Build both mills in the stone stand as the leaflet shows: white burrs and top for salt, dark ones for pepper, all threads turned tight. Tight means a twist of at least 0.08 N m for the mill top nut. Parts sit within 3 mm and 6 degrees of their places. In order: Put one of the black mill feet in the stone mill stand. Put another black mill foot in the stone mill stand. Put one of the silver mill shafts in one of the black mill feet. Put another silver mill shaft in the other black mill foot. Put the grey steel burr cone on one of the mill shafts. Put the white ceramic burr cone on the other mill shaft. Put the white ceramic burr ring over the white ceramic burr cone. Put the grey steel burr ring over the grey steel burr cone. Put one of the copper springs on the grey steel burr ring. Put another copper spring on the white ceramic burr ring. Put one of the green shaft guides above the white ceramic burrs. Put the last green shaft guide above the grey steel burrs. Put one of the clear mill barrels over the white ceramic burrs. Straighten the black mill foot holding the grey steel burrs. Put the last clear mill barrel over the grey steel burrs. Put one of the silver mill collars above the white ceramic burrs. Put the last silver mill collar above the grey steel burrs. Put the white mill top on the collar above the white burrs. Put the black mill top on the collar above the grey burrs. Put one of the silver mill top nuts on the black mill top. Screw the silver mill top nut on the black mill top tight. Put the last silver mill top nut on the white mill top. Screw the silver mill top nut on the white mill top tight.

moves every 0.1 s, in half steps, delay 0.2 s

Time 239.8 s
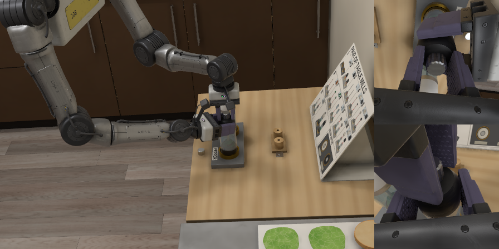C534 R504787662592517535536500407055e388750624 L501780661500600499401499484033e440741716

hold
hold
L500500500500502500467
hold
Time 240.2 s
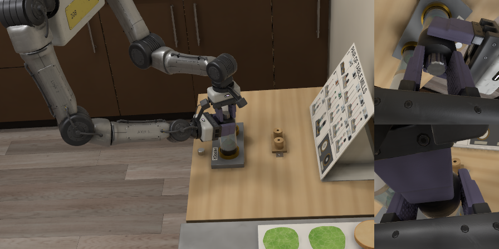C534 R504787662592518535536500407055e388750624 L500780661500600500406500466033e439741714

hold
hold
hold
hold
L500500500500510500500
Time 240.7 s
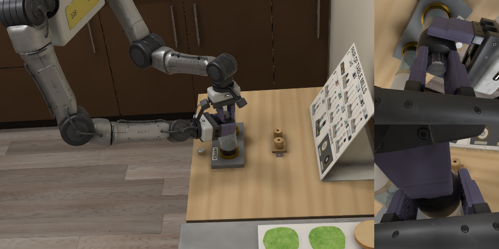C534 R504787662592518535536500407055e388750624 L501780661500600500406500466025e439741714

L500500500500550500500
L500500500498592499500
L500500500498614499500
L500500500500616500500e545492543
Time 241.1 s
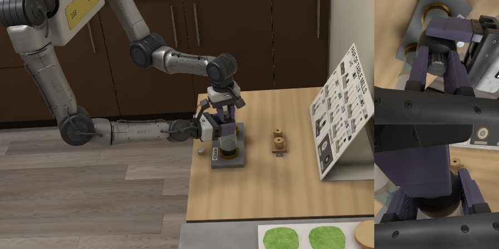C534 R504787662592517535536500407055e388750624 L501780661500600500401500488024e442741718

L501500498500616500500
L500500500500618500500
L498500499498618499500
L498500499498616499500
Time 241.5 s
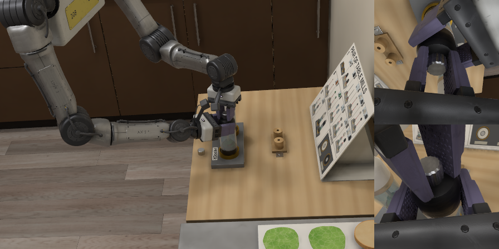C534 R503787662592518535536500407055e387750624 L501780661500600500424500565024e451739726

L500500500500616500500e546478531
L500500500500618500500
L500500500498618499500
L498500499498616499500
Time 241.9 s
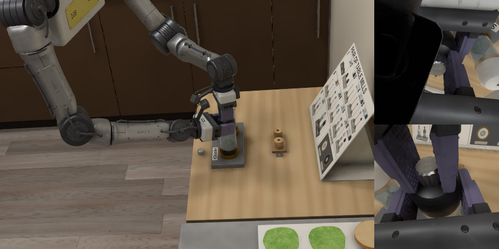C534 R503787662592517535536500407055e387750624 L501780661500600500497500600024e460734732

L500500500500616500500
L500500500500616500500
L500500500500618500500
L500500500500618500500
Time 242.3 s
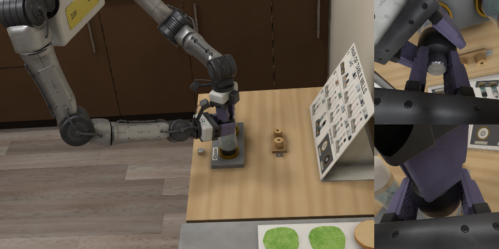C534 R503787662592518535536500407055e387750624 L501780661500600500572500569024e467729735

L500502500500618500500
L500502500500616500500e533468510
L500502500500616500500
L499502502500618500500
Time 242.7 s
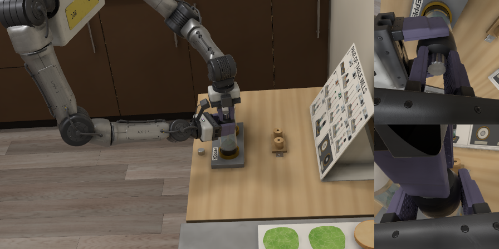C534 R504787662592518535536500407055e387750624 L501780661500600500600500493024e474723737

L499502502498618499500
L499502502500618500500
L500502500500618500500
L500502500500618500500
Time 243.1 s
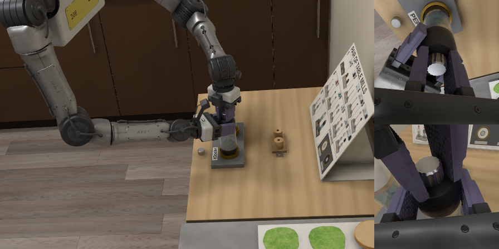C534 R504787662592518535536500407055e387750624 L501780661500600499562499422024e479717738

L500502500498618499500
L500502500498618499500
L500502500500618500500
L502502501501610498500
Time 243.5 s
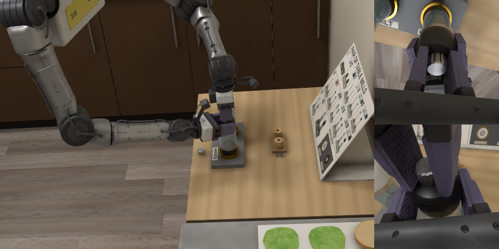C534 R504787662592518535535500406055e387750625 L500780661500600500485500401024e483712738

L503502499498570499500
hold
hold
L499502497500506500500
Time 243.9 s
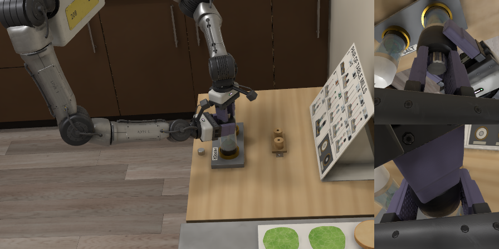C534 R504787662592517534535500406055e387750625 L501780661500600500431500427025e485709737

L499502497500524500500
L499502497500540500500
L501502498498534499500
hold
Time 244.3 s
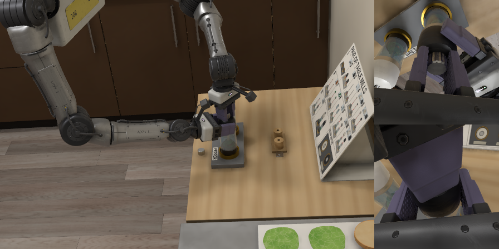C534 R504787662592517534535500406055e387750625 L501780661500600500424500435025e485708737

hold
hold
L500500500500500500500
hold
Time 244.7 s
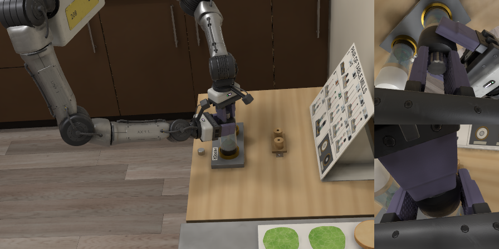C534 R504787662592517535535500406055e387750625 L501780661500600499418500443024e486707737

hold
hold
R500500500500498500525 L500500500500502500519
hold
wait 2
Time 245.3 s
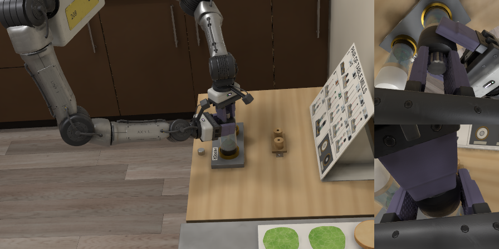C534 R504787662592518535535500406055e387750625 L501780661500600499418499443024e486708738

hold
L501500498500500500500
hold
hold
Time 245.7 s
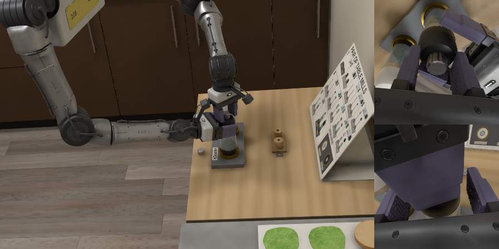C534 R504787662592518535536500407080e388750624 L501780661500600499418500443043e486707737

R488498497 L500490500
R462494486 L498462499
R432490475 L491436501
R409484463 L475420507
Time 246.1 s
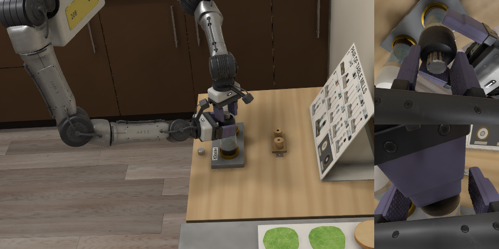C534 R501786661592518535536500407080e384751622 L501777661500600499418500443043e486706738

R399482457 L456440516500484500500
R398482448 L438500523502452501500
R402482440 L428560526502422501500
R402480434 L434594522502408501500
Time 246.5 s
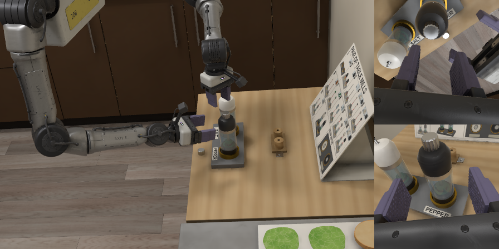C534 R481783652592518535536500407080e365750611 L493766664500600499427500432043e488704744

R407482438 L446602518500406500500
R423484447 L458608517500406500500
R443488460 L463610515500414500500
R472494479 L469610511500434500500
